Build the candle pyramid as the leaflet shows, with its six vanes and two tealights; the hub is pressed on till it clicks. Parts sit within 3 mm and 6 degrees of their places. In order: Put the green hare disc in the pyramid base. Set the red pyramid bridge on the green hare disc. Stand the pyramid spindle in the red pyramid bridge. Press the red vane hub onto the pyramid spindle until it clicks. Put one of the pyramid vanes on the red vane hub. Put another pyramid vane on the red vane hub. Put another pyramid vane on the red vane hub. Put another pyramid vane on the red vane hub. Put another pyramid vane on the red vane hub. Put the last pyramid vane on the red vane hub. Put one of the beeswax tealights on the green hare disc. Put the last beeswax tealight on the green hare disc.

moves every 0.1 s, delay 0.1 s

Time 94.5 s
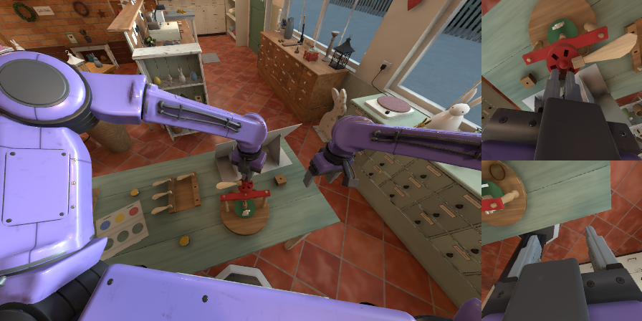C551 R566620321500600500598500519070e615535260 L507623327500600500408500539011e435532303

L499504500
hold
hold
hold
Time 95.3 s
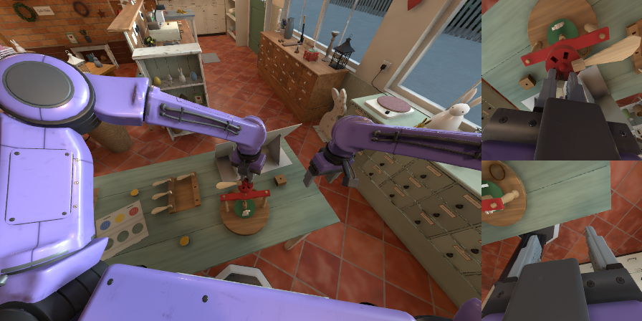C551 R566620321500600500598500519070e615535260 L507625327500600500408500539019e435533303

L500499499
L500493499
L500486500
L500480500
L500480500
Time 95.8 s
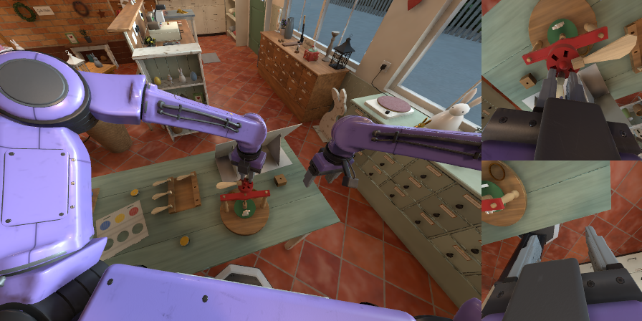C551 R566620321500600500598500519070e615535260 L507622327500600500408500539019e435532303

L500486500
hold
hold
hold
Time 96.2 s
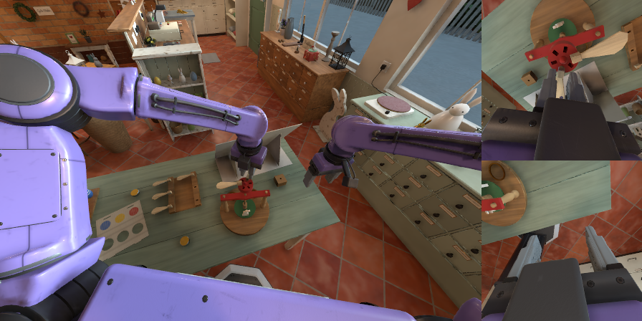C551 R566620321500600500598500519070e615535260 L507617327500600500408500539019e434530301

L491499505500491500508e493501499
L480500511499481500500
L468507519499471500500
L461515524499464500500
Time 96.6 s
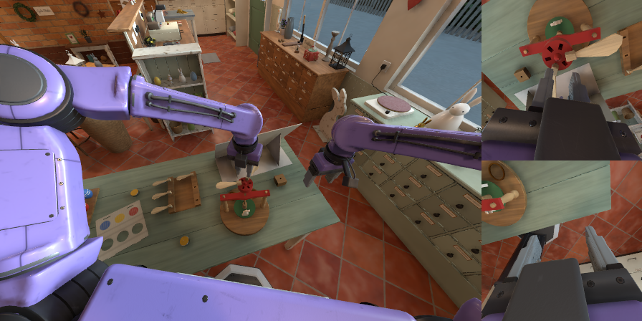C551 R566620321500600500598500519070e615535260 L503617329500600500403500525027e431530301

L457523526499460500500
L456527527499459500500
L456529527499459500500
L456530527499459500500
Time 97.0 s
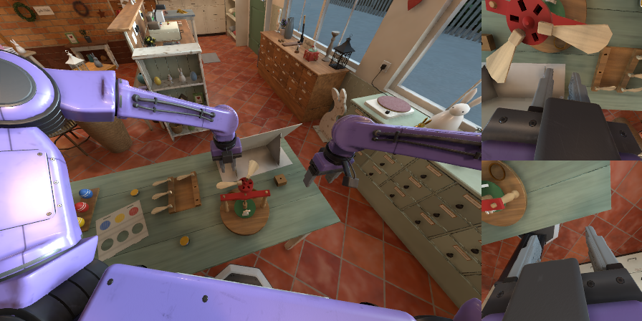C551 R566620321500600500598500519070e615535260 L488625339501600498403500476027e426530300

L456531527499459500500
L455533527499459500500
L456534527499459500500e490515508
L456535527500459499500e491517509
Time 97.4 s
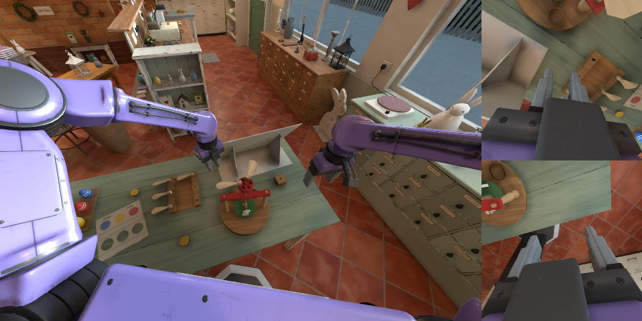C551 R566620321500600500598500519070e615535260 L472637349503600497428500431027e422533301

L456536527500459499500e492518509
L455537528500459499500e495519510
L456538527500459499500e496523512
L456539528500459499500e497526512
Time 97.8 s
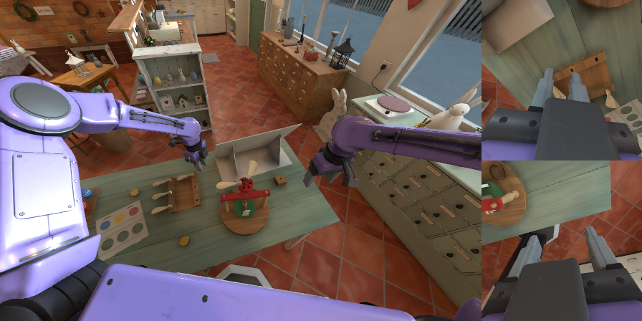C551 R566620321500600500598500519070e615536260 L456650359506600498472500404027e419540304

L458542527501460499500e498530513
L461542525501464499500e499533513
L472539518501473500500e500531511
L483533511501483500500e501527509
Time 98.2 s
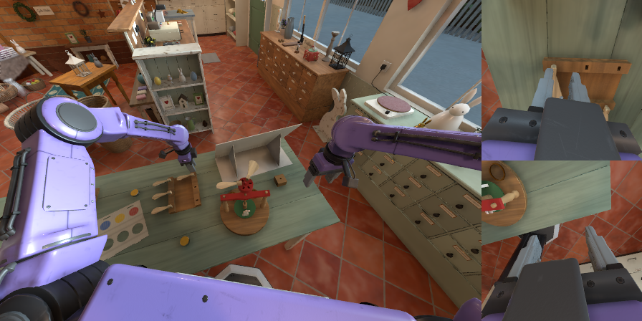C551 R566620321500600500598500519070e615535260 L441665368507600501520500402027e418551309

L493521505e502517506
hold
hold
hold
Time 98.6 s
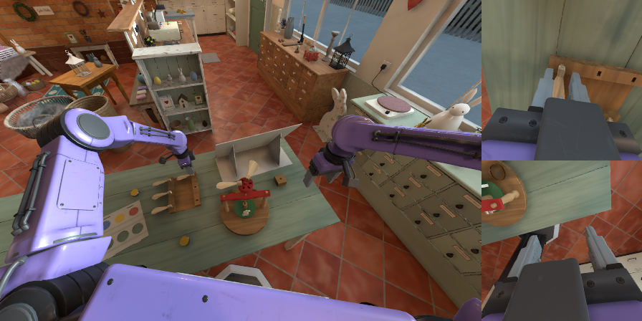C551 R566620321500600500598500519070e615535260 L438672370507600502530500405027e418558311

L500500500500500500500
L500500500
L500502500
L501509500
L501518500
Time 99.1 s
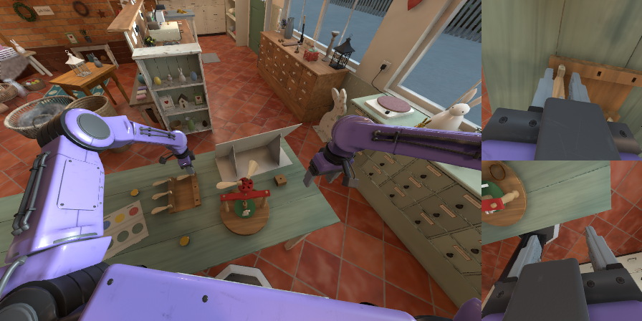C551 R566620321500600500598500519070e615535260 L438672370507600502530500405027e419558311

L501522500
L500520500
L500512500
hold
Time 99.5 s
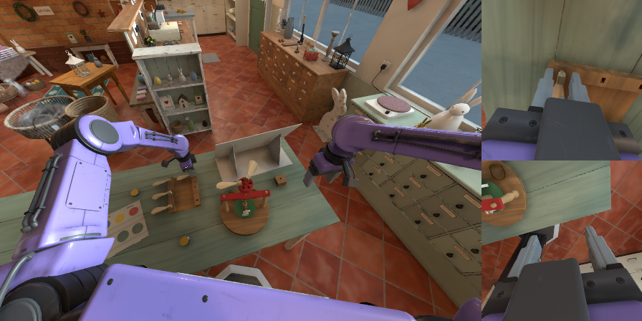C551 R566620321500600500598500519070e615535260 L438679370507600502530500405027e420563313

hold
L500500499500500500473
hold
L500500500
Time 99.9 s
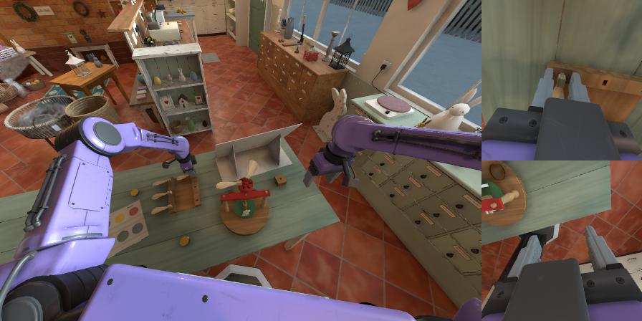C551 R566620321500600500598500519070e615535260 L438680370507600502530500405025e420565313

hold
hold
hold
L500489500
L501476499
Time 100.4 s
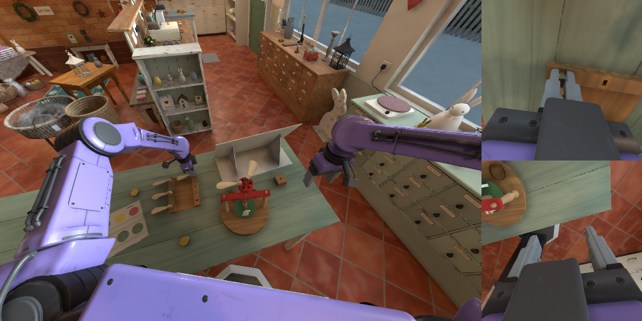C551 R566620321500600500598500519070e615535260 L438680370507600502530500405011e420565313

L503458498500498500500
L506447495500494500500
L513440489500488501500
L521438483499482501500
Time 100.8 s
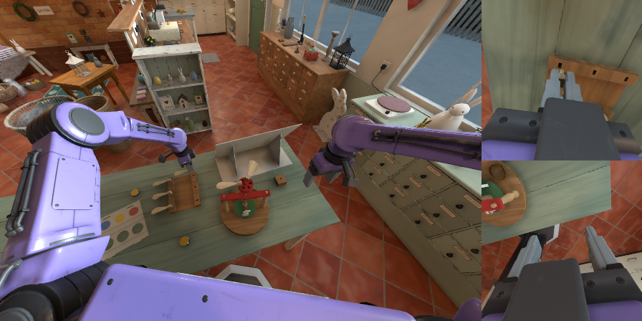C551 R566620321500600500598500519070e615535260 L440663369507600504536501407011e419549309

L528439476498476501500
L532442472498472501500
L536446469498468501500
L538450467498466501500
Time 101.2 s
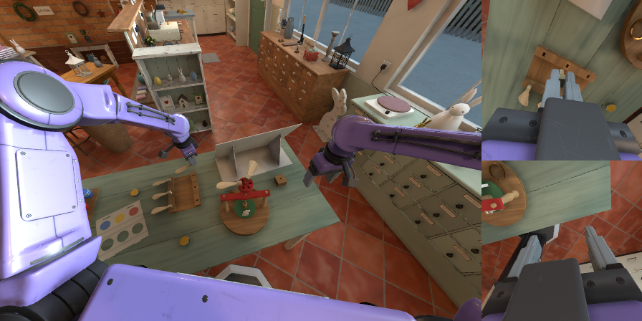C551 R566620321500600500598500519070e615535260 L449644361505600504560501420011e425534302

L541453465498464500500
L543456464498462500500
L544458462498461500500
L546460461497460500500
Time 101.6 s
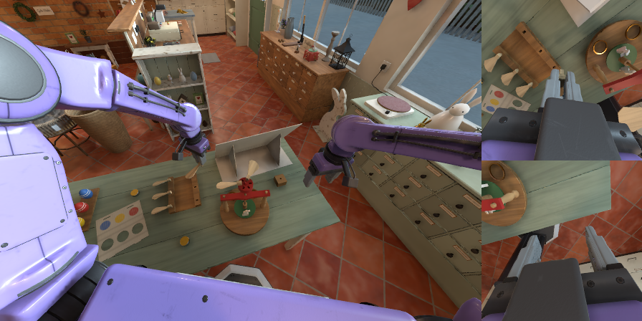C551 R566620321500600500598500519070e615535260 L464627349502600505589500455011e439518289

L547464460497459500500
L548467459497458500500e536484456
L548471459497458500500e525488460
L548475459498458499500e513491468
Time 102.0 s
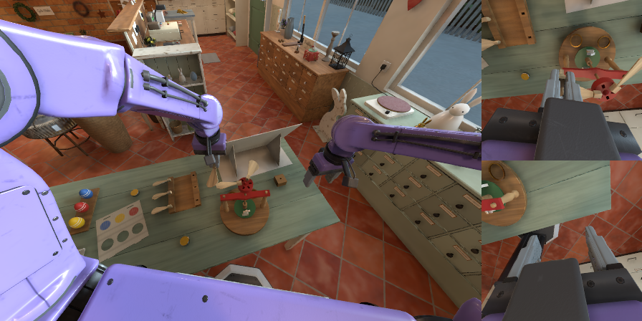C551 R566620321500600500598500519070e615535260 L480614334500600503600500505011e454509272

L546483460498459499500e506495477
L543492463498462499500e505497485
L532506473498472499500e505501498
L521517483498482499500e504503508
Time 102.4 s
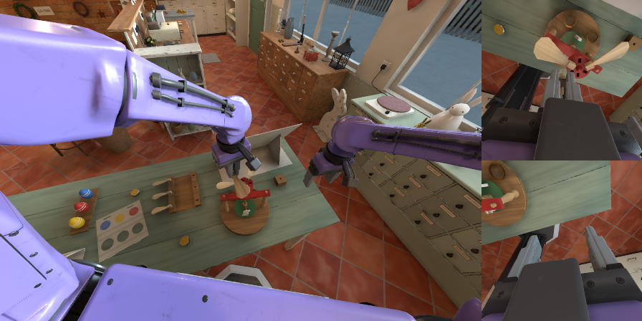C551 R566620321500600500598500519070e615535260 L498609320499600501584500554011e459507262

L510517492e502503510
Le500502506
L501502499
hold
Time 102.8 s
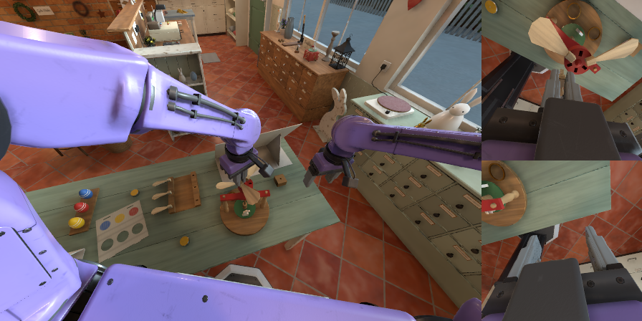C551 R566620321500600500598500519070e615535260 L500613318500600500580500560011e460508264

hold
hold
hold
L509503505e502503508
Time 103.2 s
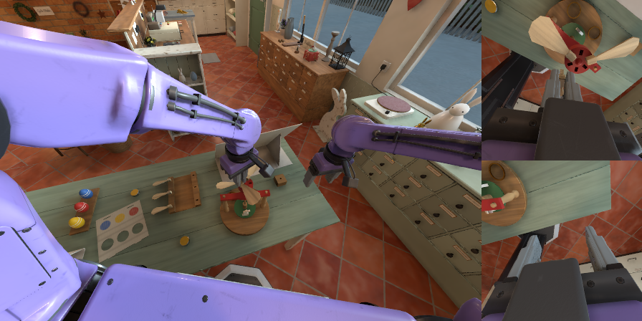C551 R566620321500600500598500519070e615535260 L500613318500600500580500560011e459508265

L517506508501499500500e504506516
L520508509e505508519
L516508507e504507515
L511508505e502506512
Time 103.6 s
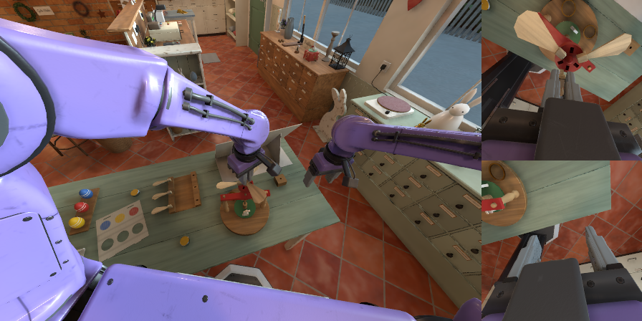C551 R566620321500600500598500519070e615535260 L506615320499600500579500561011e461510270

L506508503e501505511
L502509501e499504510
L501509500e498503509
L500509500e497503509
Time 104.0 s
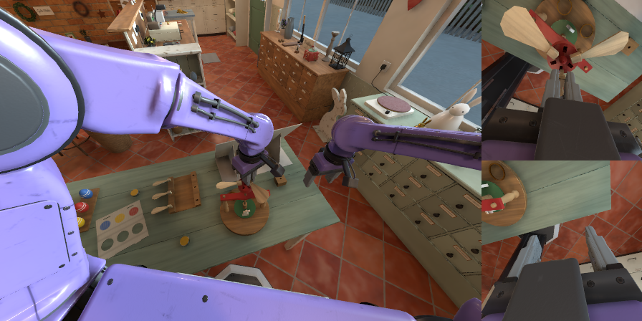C551 R566620321500600500598500519070e615535260 L508618321500600501579500561011e462512273

L500507500e496503508
L500506500
L500506499
L499507499
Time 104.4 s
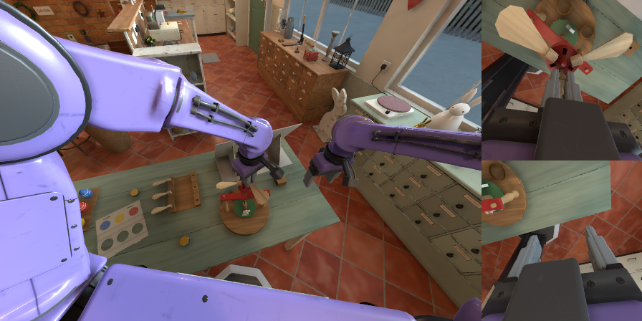C551 R566620321500600500598500519070e615535260 L508621321500600501579500561011e460513276

L499510500
L498512501
L498514501
hold
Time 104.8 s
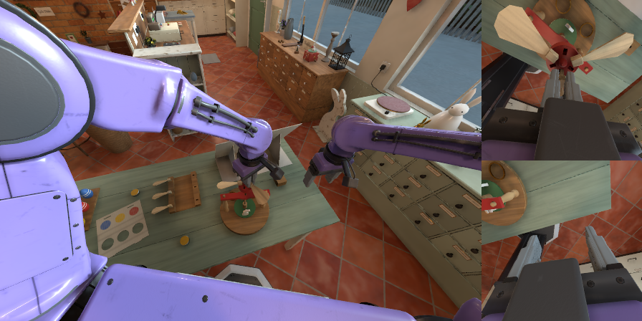C551 R566620322500600500598500519070e615536261 L508621322501600501579499561011e461513278

hold
hold
L497499501
L496488501
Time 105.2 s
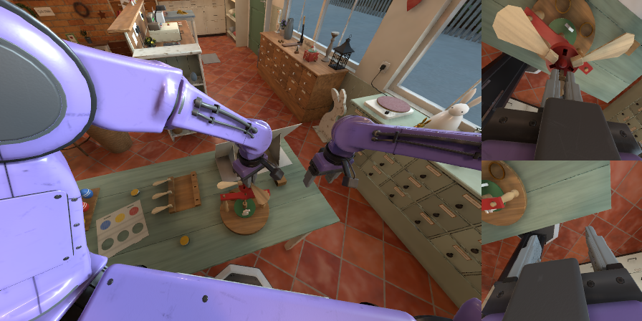C551 R566620322500600500598500519070e615536261 L509622322501600501579498561011e461513278

L494478500
L490472496
L482479491
L476490490
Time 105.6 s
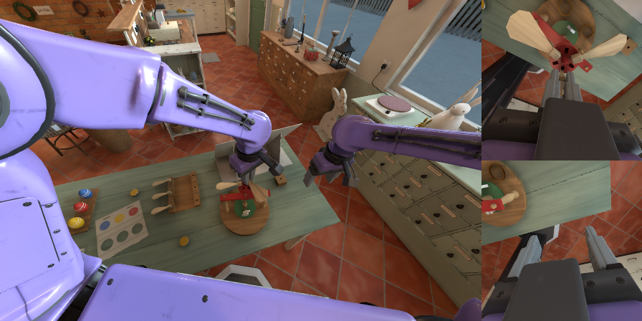C551 R566620321500600500598500519070e615535259 L506614320500600501579500561011e458510273

L481498493
hold
hold
hold
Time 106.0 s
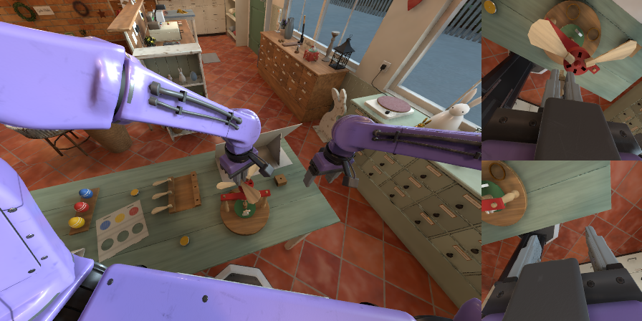C551 R566619321500600500598500519070e616535260 L500613318500600501579500561011e453508270

L500500499
L501500499
L507503503
L516506506
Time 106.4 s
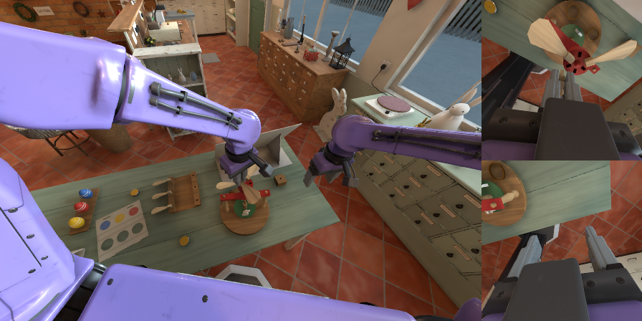C551 R566620321500600500598500519070e615535260 L500613318500600501579500561011e453508270

L519509507
L517509505
L512508503
L507508502
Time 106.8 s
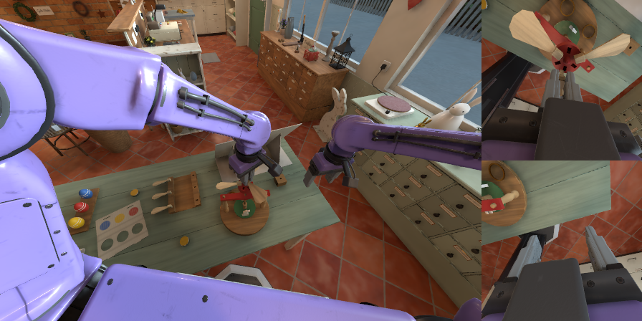C551 R566620321500600500598500519070e615535260 L506616320499600500579500561011e457510273

L503509501
L501510501
L500509501
L500508500
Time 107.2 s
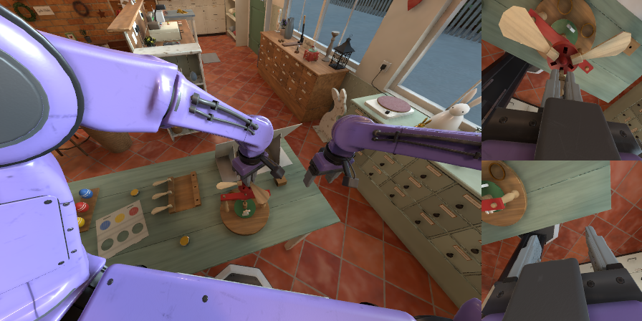C551 R566620321500600500598500519070e615535260 L508619321500600500579500561011e461512275

L500507499
L500506499
L500506500
L500506500
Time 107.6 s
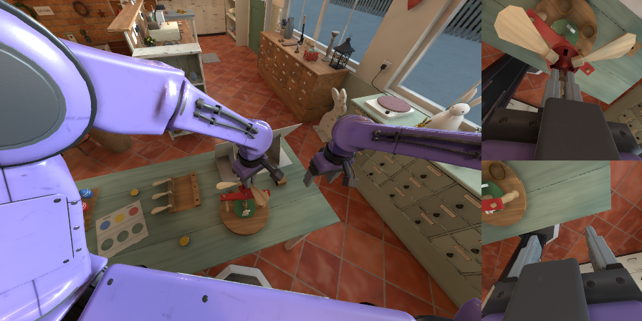C551 R566620321500600500598500519070e615535260 L508622321500600501579500561011e462513276

L500506500
L500506500
hold
hold
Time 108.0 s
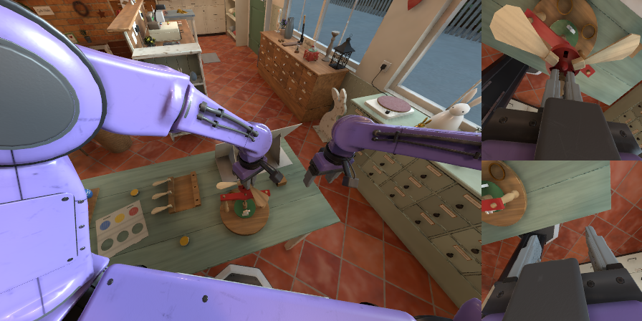C551 R566620321500600500598500519070e615535260 L508624321500600501579500561011e462513277

hold
L499500500500500500510
L500500500500500500508
L500499500e497499502
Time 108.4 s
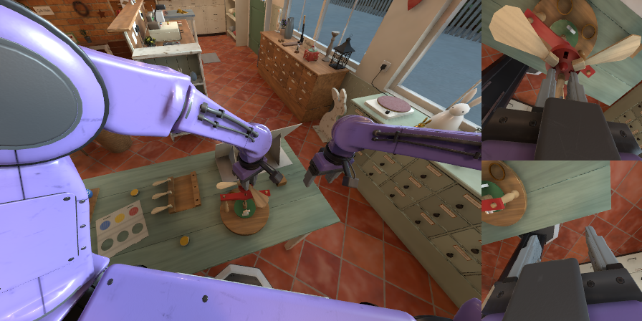C551 R566620321500600500598500519070e615535260 L508624321500600501579500561021e463514277

L500493499
L500486499
L499481500
L500480500
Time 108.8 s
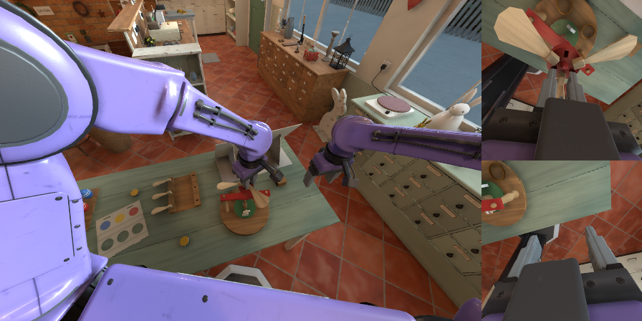C551 R566620321500600500598500519070e615535260 L508620321500600501579500561019e461512276

L500486500
hold
hold
hold
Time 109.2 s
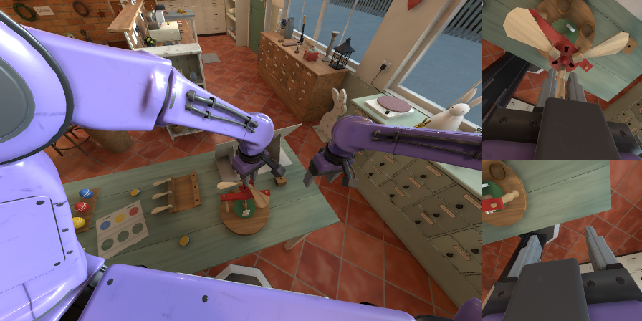C551 R566620321500600500598500519070e615535260 L508617321500600501579500561019e459511274

L485494501500509500508
L469489502501519500500
L450491503501531500500
L438499503501538501500e441496504
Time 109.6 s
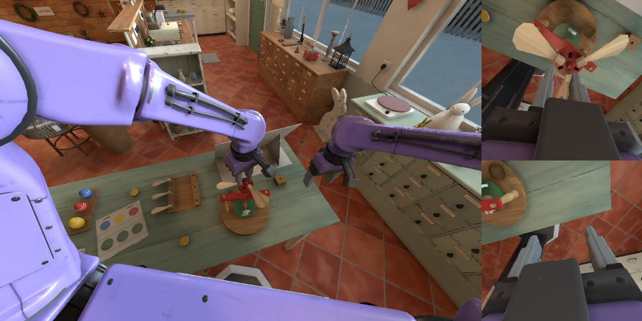C551 R566620321500600500598500519070e615535260 L501615321500600501587499549027e454510274

L432507503501542501500e435502506
L430513504501543501500e432508505
L430518504501544501500e432514503
L430521504502544501500e431520500
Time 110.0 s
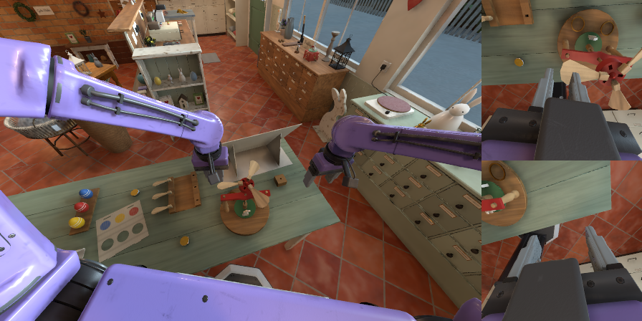C551 R566620321500600500598500519070e615535260 L478617323501600503600499499027e432510275

L430525503502544501500e431526497
L430528503502543500500e431533494
L432533503501543500500e435539491
L434537504501541500500e440544489
